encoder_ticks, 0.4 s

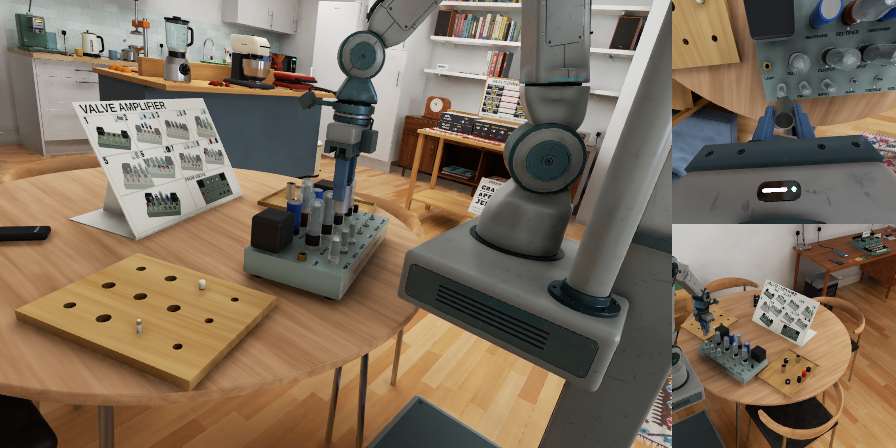R joints -23 8 17 135 -4 38 23, 316 207 926, -1 0 -100, 33 -94 0, 27. Torso joints 484. Base. Camera -99 772 1128, 56 -75 -35, -77 -63 13
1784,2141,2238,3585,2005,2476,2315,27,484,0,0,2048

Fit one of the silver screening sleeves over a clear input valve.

1767,2185,2236,3601,1982,2415,2349,0,484,0,0,2048
